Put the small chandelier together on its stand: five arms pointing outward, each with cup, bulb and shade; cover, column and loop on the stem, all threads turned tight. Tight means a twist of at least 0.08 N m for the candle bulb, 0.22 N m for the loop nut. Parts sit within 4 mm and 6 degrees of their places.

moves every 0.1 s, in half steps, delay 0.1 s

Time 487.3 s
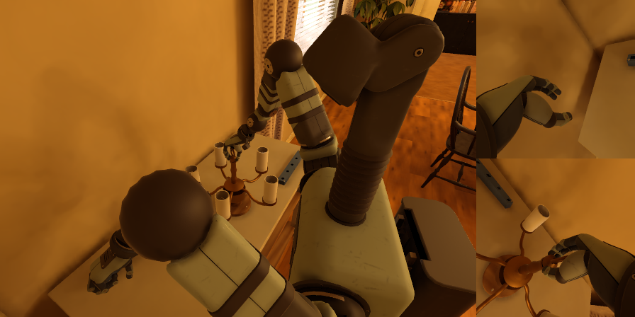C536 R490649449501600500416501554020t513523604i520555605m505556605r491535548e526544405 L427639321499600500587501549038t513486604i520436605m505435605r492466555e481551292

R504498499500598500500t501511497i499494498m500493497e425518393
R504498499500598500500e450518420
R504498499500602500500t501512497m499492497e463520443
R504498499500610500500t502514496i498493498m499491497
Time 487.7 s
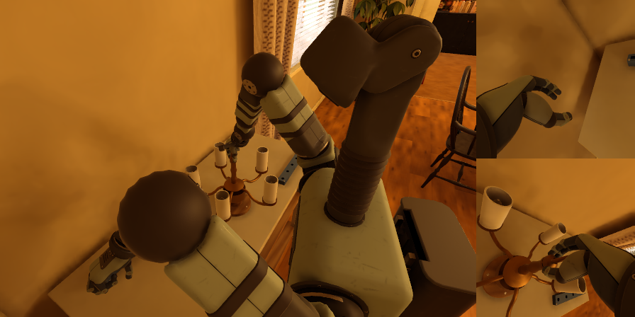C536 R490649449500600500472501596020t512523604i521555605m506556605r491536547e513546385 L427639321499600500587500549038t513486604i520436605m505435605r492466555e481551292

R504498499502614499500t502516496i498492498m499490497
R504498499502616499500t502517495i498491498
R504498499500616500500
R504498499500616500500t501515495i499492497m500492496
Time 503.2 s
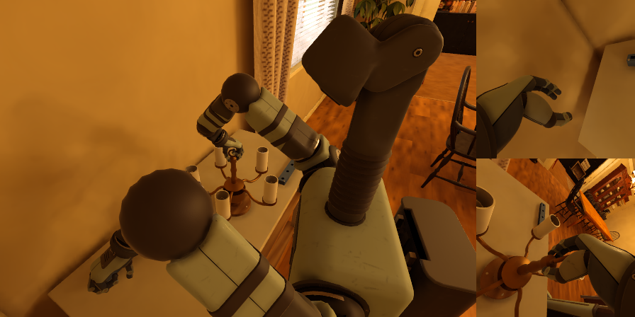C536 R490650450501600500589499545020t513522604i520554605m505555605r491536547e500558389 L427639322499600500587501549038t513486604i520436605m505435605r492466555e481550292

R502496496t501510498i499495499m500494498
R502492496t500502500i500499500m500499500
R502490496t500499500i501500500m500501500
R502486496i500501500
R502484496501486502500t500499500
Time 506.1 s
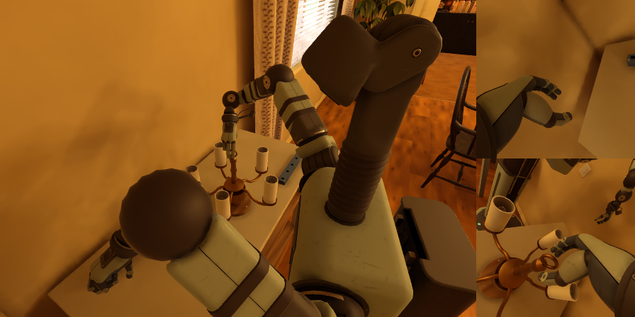C536 R490643450500600500488500401044t513511605i520568605m505567605r491534555e529566434 L427639322499600500587500549038t513486604i520436605m505435605r492466555e481551292

hold
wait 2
Rt500503500i500498500m500498500
R503498498t500505500i500495500m500495500
R506498498500504500500t500505500
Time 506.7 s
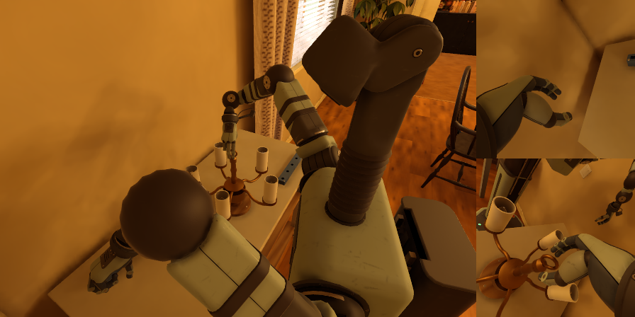C536 R490643450500600500488500401043t513511605i520567605m505567605r491534555e529567434 L427639322499600500587501549038t513486604i520436605m505435605r492466555e481551292

R506498498500512500500t500505500i500495500m500496500
R502498496502516499500t500504500i500495500m500496500
R502498496502512499500t500504500i500495500m500496500
Rt500504500i500495500m500496500
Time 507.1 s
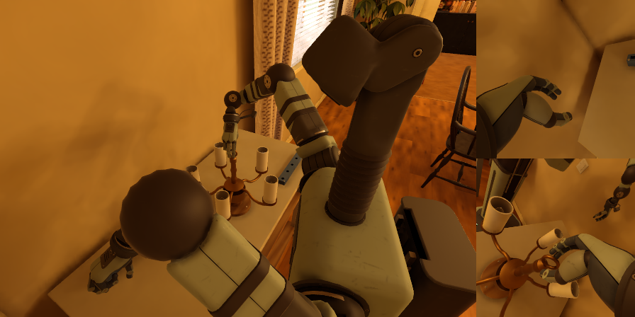C536 R490643450501600500481500402031t513517605i520561605m505561605r491534555e529565433 L427639322499600500587501549038t513486604i520436605m505435605r492466555e481551292

Rt500504500i500495500m500496500
Rt500505500i500494500m500496500
Rt500505500i500494500m500496500
Rt500505500i500494500m500496500
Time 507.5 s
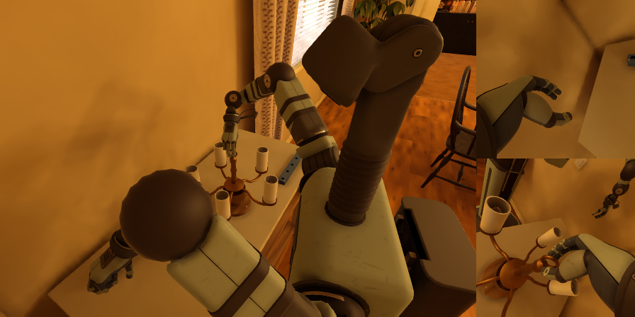C536 R490643450501600500479501402021t513522605i520554606m505556605r491534555e529565433 L427639322499600500587501549038t513486604i520436605m505435605r492466555e481551292

Rt500505500i500494500m500496500
Rt500505500i500494500m500496500
Rt500505500i500494500m500496501
Rt500505499i500495499m500495500
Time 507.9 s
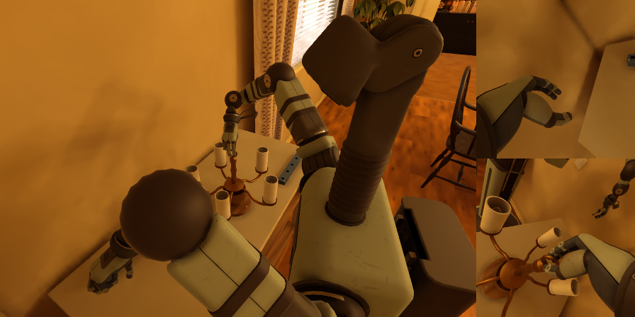C536 R490643450501600500479501402009t513528605i520547606m505551605r491534555e529565433 L427639322499600500587501549038t513486604i520436605m505435605r492466555e481551292

Rt500505500i500496499m500495500
Rt500505500i500498500m500494500
Ri500499500m500495500
Rt500504499i499497499m500498499
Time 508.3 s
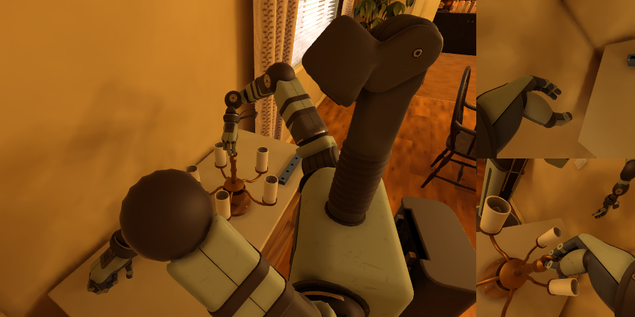C536 R490643450501600500479501402000t513534605i520543606m505545606r491534555e529565433 L427639322499600500587500549038t513486604i520436605m505435605r492466555e481551292

Rt501513494i498492496m499495496r500500498
Rt502520490i497488495m499492494
Rt501513494i498492497m500495497r500500497
R503496498500506500500t502514493i496491496m500495497
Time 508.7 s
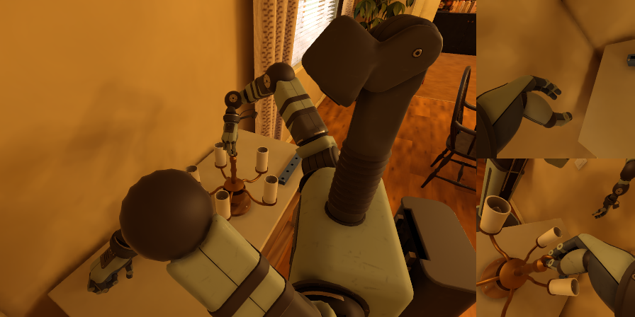C536 R490643450501600500479500402000t513538603i522541605m505542604r491534554e529565433 L427639322499600500587500549038t513486604i520436605m505435605r492466555e481551292

R505496496501530502500t502517491i495490495m499493496r500500498
R504496495501552502500t502518491r500500498
R502496496500560500500t503518491i497489495m499492496r500500498e516466478
R501496494500560500500r500500498
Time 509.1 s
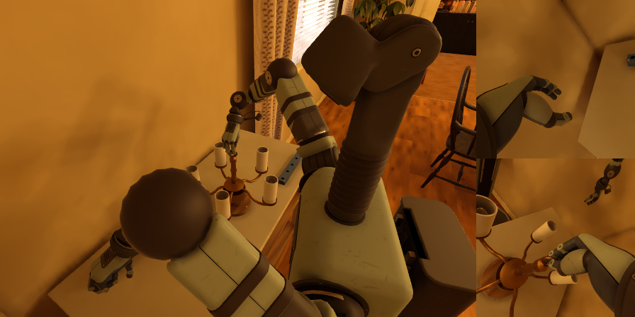C536 R490643450500600500455500411000t512539603i520540605m504542604r491534551e530561430 L427639322499600500587501549038t513486604i520436605m505435605r492466555e481551292

R502496496500560500500r500501498
R502496499502562499500t504519490i495492496r500501498
R502496499502562499500r500501498
R502496499503562500500
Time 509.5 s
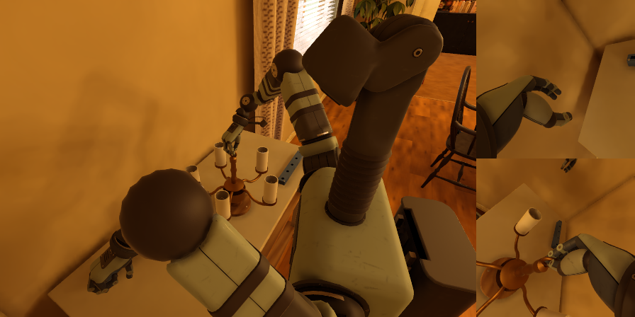C536 R490643450501600500420500439000t512538603i521539604m504541604r491535548e533554425 L427639321499600500587501549038t513486604i520436605m505435605r492466555e481551292

R502496499502562499500t504518491r500501499
R502496499502560499500
R502496499502560499500
R502496499500562500500e477480452
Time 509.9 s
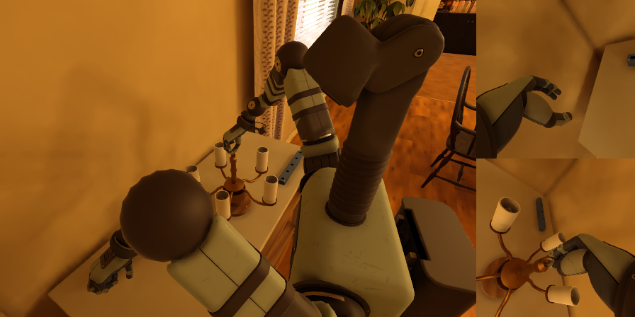C536 R490643450500600500402501480000t512539602i520540605m504541604r491536547e534548417 L427639321499600500587501549038t513486604i520436605m505435605r492466555e481551292

R502496499500562500500t504519490m500492495e463484448
R502496499502560499500t505522488i496489495m500491494
R503496500502562499500t506524486i496488494m501490493
R503496500502562499500t506526484i496487493m500489493
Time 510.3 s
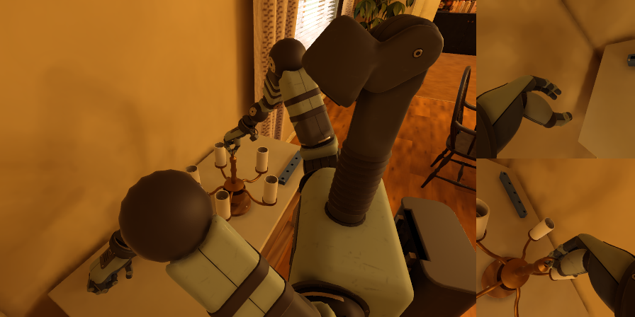C536 R490643449501600500403501525000t512539602i519540605m504541604r491536547e529544407 L427639321499600500587500549038t513486604i520436605m505435605r492466555e481551292

R502494499502562499500t505525485
R500494500502562499500
R500494500500562500500
R502494499501562502500i497489494
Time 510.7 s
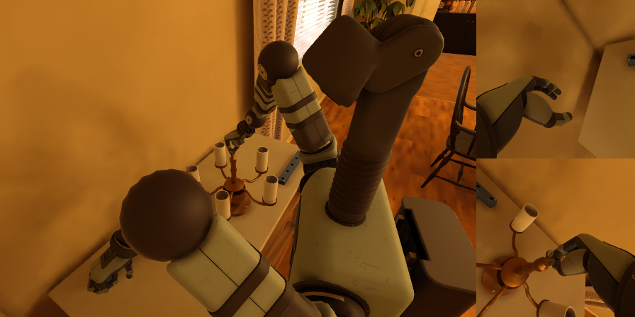C536 R490643449501600500424501565000t512540602i519539604m506542604r491536547e521542394 L427639322499600500587501549038t513486604i520436605m505435605r492466555e481551292

R500494500502562499500
R500496500502562499500
R501496502500562500500m497486491e476516451
R501496502500558500500i497490495e496502478
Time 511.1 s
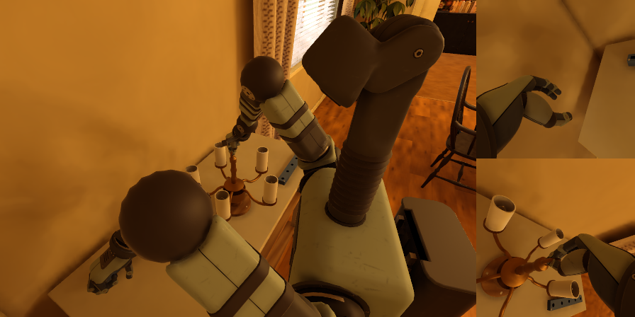C536 R490643449500600501459500591000t511540602i518538604m507544605r491536547e512546379 L427639321499600500587500549038t513486604i520436605m505435605r492466555e481551292

R501496502500544500500m497484490e502498493
R504496502500530500500i497491496e502498499
R504494502499524498500i496492496
R504496502499524498500e494504499
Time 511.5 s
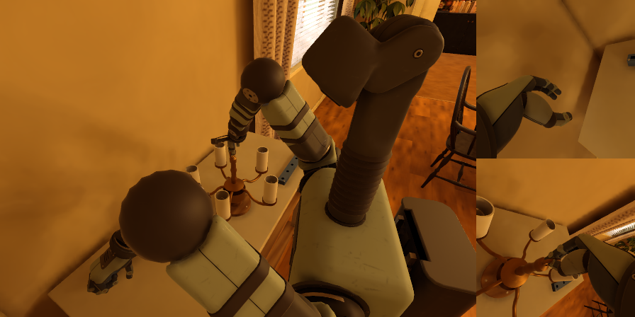C536 R490643449499600501486499599000t510540602i521538604m506544605r491536547e512546376 L427639321499600500587500549038t513486604i520436605m505435605r492466555e481551292

R504496502499524498500
R504496502499524498500t507525485i496493496e499500508
R506496501499524498500
R506496501497524500500e498500511
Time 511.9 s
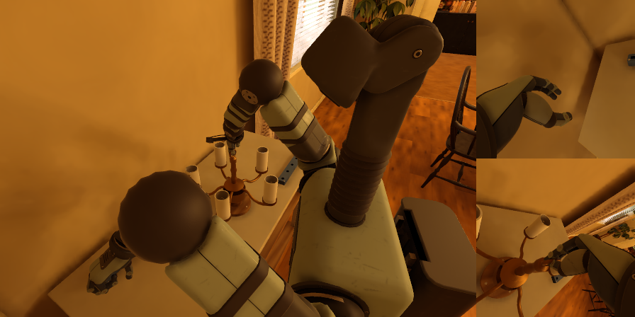C536 R490643449500600501501499600000t510539602i521537604m506544605r491536547e511547375 L427639321499600500587500549038t513486604i520436605m505435605r492466555e481551292

R506496501499524498500
R504498499500496500500e497504500
R504498499500486500500
Rt508526485m497483489
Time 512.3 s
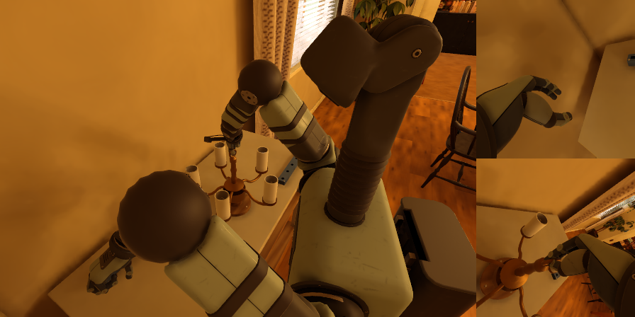C536 R490643449499600502505498600000t510540602i521538604m506544605r491536547e511547375 L427639321499600500587500549038t513486604i520436605m505435605r492466555e481551292

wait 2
Rt505517491i497495498m498489493
Rt501504499i499499500m499497499
Rt500499500i500500499m500501500
R504498499i501501500
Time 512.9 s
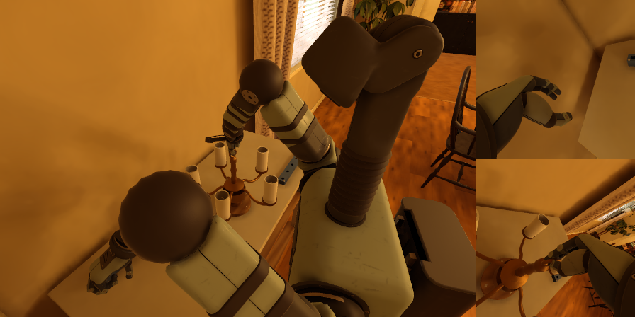C536 R490643449499600502503498600000t510538602i521538604m506544605r491536547e511547375 L427639321499600500587500549038t513486604i520436605m505435605r492466555e481551292

Rt501500499i500501499m500501499
Ri500501500
Rt501498500i501505500m500504500
Rt502491501i502512501m500509500r500499503
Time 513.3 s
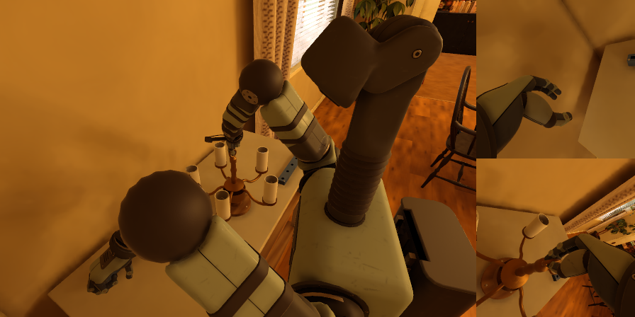C536 R489643449499600502504498600000t510536602i521540604m506546604r491536547e511547375 L427639321499600500587500549038t513486604i520436605m505435605r492466555e481551292

Rt503484501i500515501m500514500r500499504
Rt504479501i499515501m499517500r500499505
Rt502484501i499513501m498518500r500499505
Rt500488501i499512501m498515500r500499504
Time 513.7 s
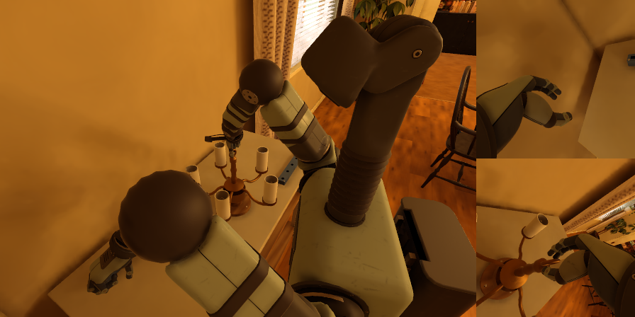C536 R490643449499600502505498600029t513518604i522557605m506562605r491534552e511547375 L427639321499600500587500549038t513486604i520436605m505435605r492466555e481551292

Rt499491500i499512500m499508500
Rt500495500m500502501
Rt500498500i499504500m501499501r500500501
hold
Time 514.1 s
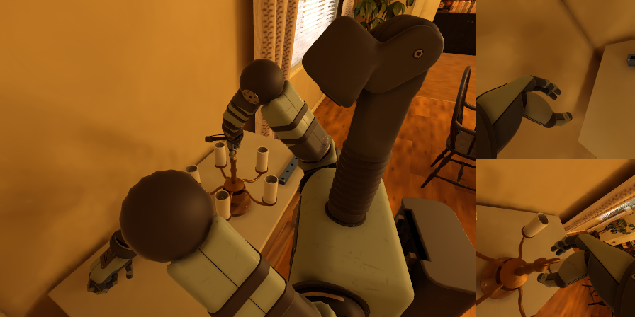C536 R490643449500600501505499600051t513508604i521570605m505572605r491534555e511547376 L427639321499600500587500549038t513486604i520436605m505435605r492466555e481551292

Re502498509
Rm500499500e516488528
Re531480549
Re537480560
